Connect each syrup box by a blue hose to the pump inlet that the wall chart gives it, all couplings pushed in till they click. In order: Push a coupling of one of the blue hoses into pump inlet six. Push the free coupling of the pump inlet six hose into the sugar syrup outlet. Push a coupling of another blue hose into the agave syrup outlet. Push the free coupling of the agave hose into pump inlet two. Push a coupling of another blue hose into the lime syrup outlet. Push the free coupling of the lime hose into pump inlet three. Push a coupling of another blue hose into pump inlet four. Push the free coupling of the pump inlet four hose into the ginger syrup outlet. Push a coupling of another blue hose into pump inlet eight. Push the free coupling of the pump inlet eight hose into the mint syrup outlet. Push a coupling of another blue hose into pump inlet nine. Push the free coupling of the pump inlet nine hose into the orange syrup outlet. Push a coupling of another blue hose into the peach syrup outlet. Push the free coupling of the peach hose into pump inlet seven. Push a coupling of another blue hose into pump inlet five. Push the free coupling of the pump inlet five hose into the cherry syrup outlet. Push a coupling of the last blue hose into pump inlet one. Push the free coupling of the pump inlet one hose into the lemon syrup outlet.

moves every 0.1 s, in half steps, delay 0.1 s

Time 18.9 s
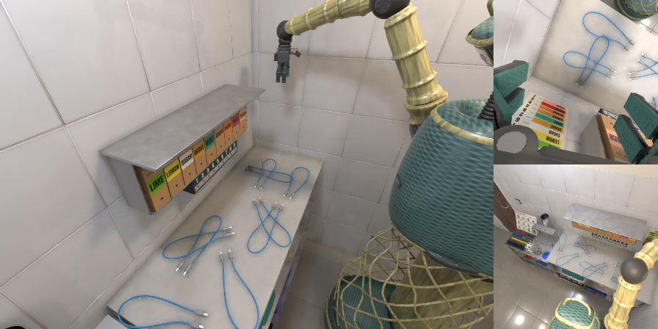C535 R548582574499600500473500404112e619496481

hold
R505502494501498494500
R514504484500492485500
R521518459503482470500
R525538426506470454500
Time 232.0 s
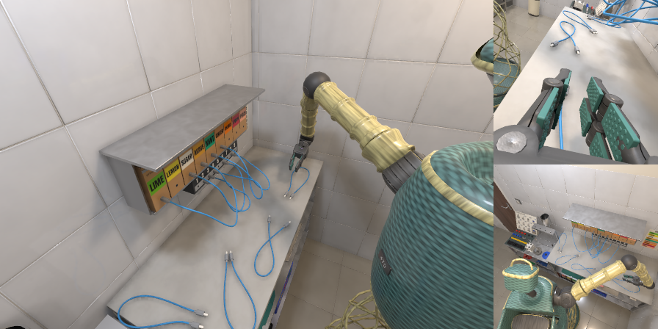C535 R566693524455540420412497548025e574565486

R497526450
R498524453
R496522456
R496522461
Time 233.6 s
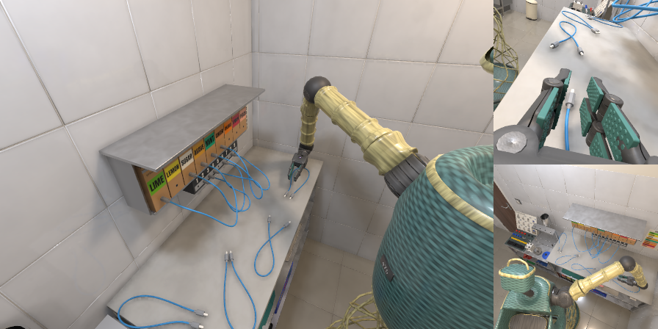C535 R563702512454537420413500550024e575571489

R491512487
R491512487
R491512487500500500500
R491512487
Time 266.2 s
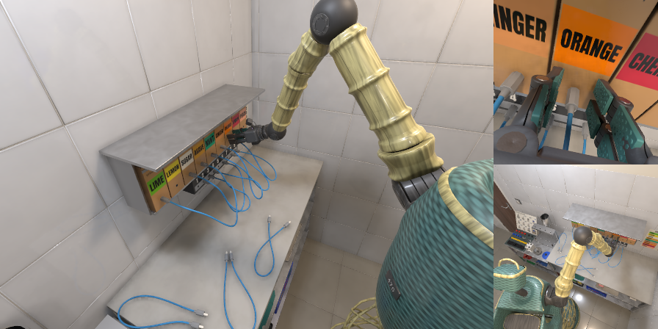C535 R483630503416533542544500590042e558506425

R518492490
R534484483
R548478476
R552478469502492501500
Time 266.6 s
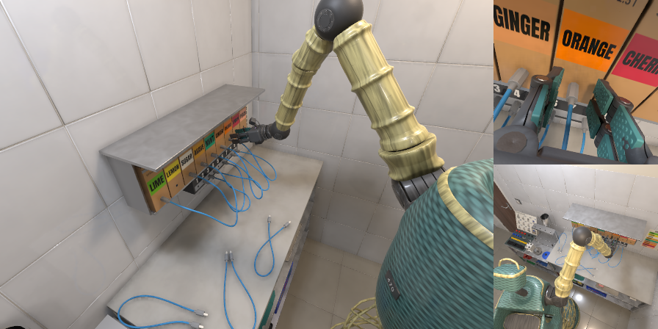C535 R490628499416533542545500590042e562502423

R543486465500478500500
R535496461500466500500e560488541
R533502458499456502500e529500529
R533504451499452502500e508508521
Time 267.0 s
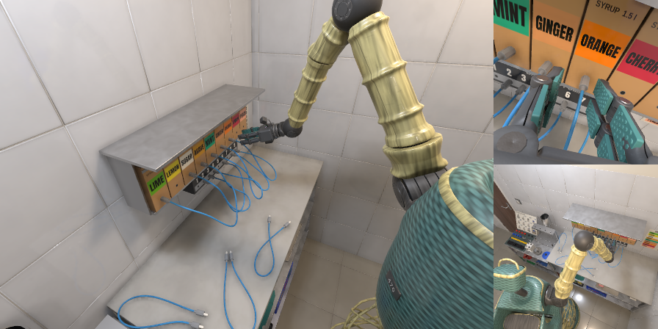C535 R499626491408532522523500597042e572500428

R533508443498448499500e516510532
R537510438500446500500e496516527
R544516439499442502500e469526519
R542520438499440502500e476530529
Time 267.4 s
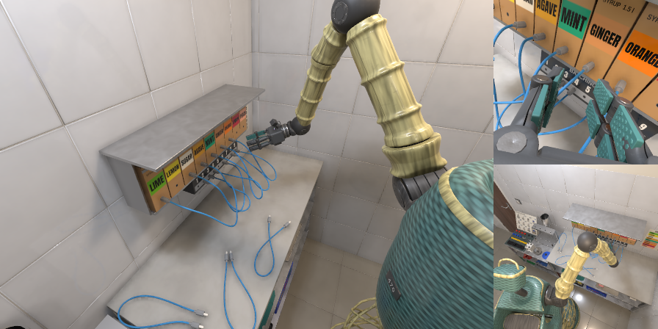C535 R507628478406532485484500599042e570503432

R541522435499438502500e490530542
R546522433499434502500e492532542
R553526432499430502500e486536540
R554528430500428504500e479538536
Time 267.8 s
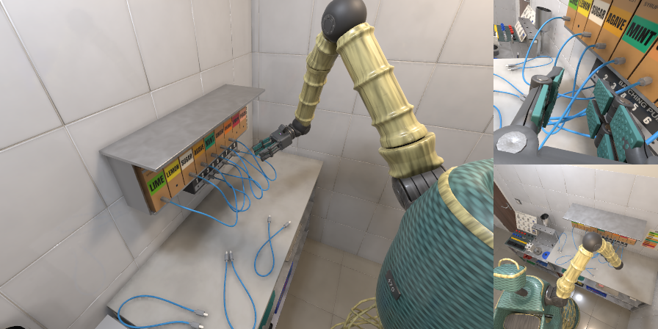C535 R517633464423531444441499581042e568509440

R553530432500426504500e471538529
R557534434501424503500e483534532
R562536436503422503500
R565538440505420504500
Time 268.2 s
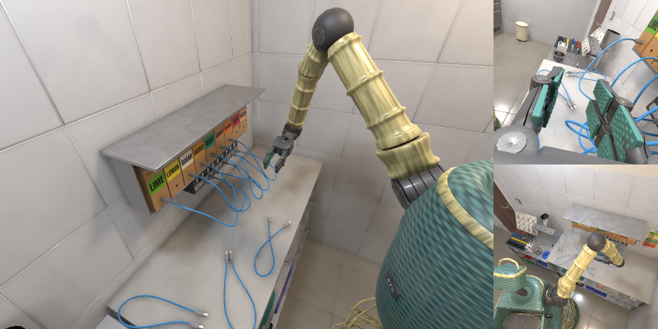C535 R529640450463530412408496538042e564516446

R562542442505420504500
R557542447505420503500e437532480
R557544453505418503500e426530464
R554546459505418503500
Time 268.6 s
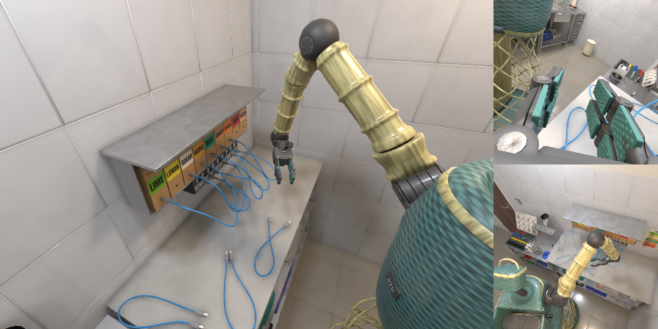C535 R542650438516533407402493480042e552522442

R550548463506418501500
R543550469506418501500
R537552473508420502500
R528554478509420500500
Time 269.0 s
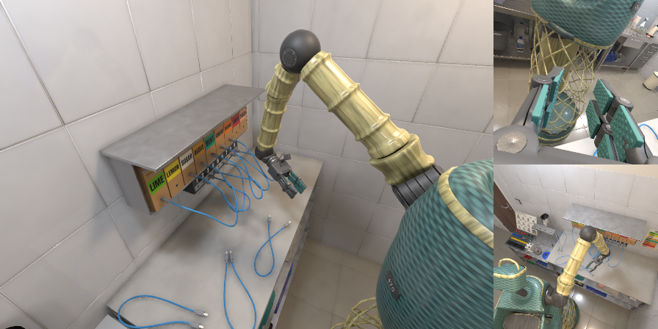C535 R552660432565537433430494429042e536528429

R521554483507418499500e409536386
R511556490505418498500
R501556494505420498500
R490558498504420500500
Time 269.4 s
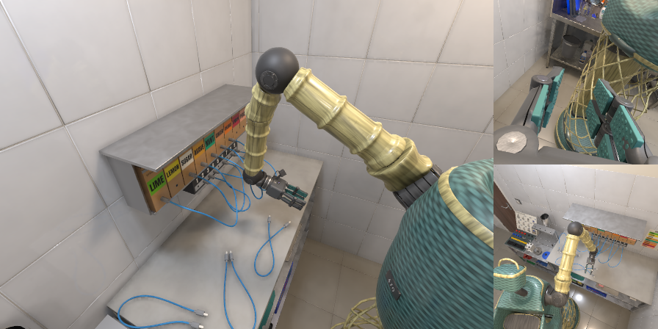C535 R555672429591538483482498402042e518536404

R479560503504420500500
R469560505503422499500
R459560508500424500500
R453562511500430500500
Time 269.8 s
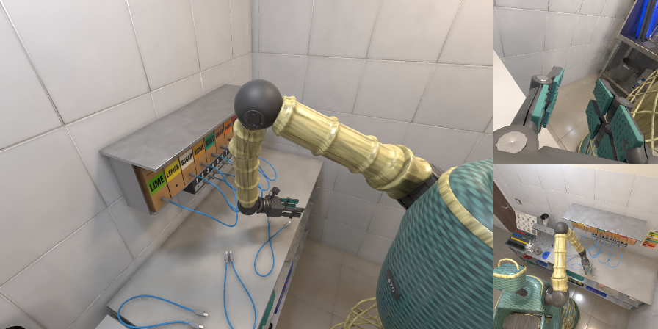C535 R549685431586537536539499408042e506549375

R448564512502438501500e474570393
R445570510499456502500e478562457
R447578511499480502500e475564511
R461574513499494502500
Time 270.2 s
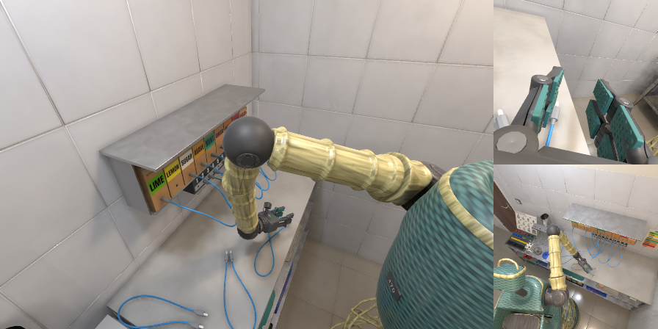C535 R538700433571536561565500424042e500564364

R482554511
R496528505
R502508501
hold
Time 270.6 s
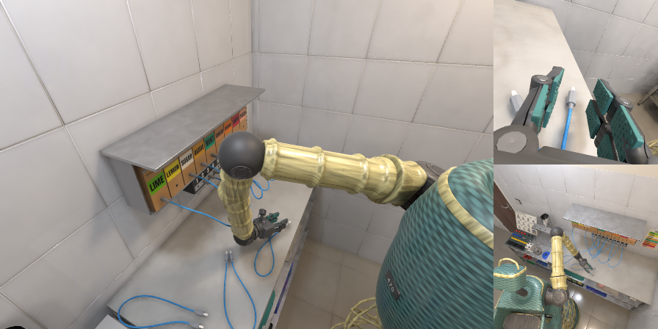C535 R535707435570536561566500425042e498571366

hold
hold
hold
R501500498500500500487
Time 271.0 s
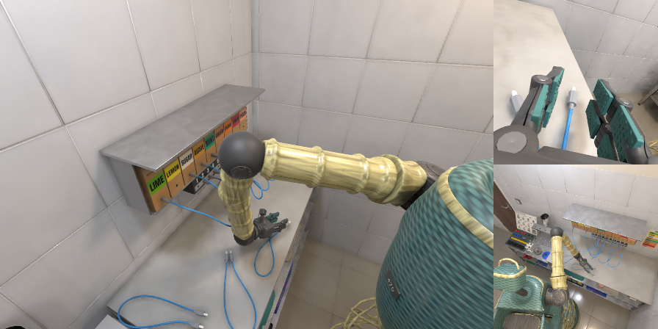C535 R535707435570537561566500425042e498571366

R504504500
R505508503
R505508503499500502500
R505508503
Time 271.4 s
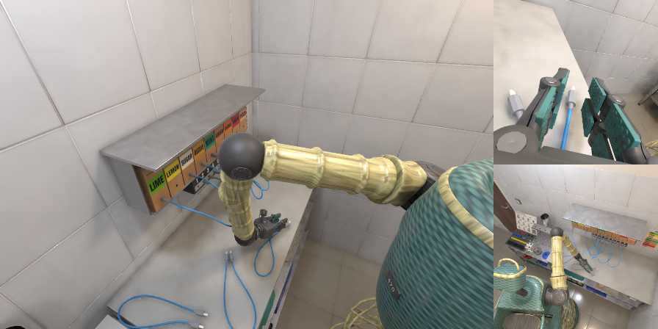C535 R536709435570537561566500425029e498572366

R507506503
R507508503
R505508503
R505508503
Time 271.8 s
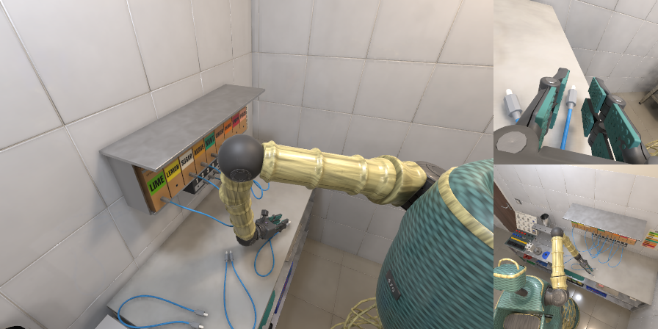C535 R537710436570537561566500425029e497573366

R507508503499498502500
R507508503
R507508503
R506508505
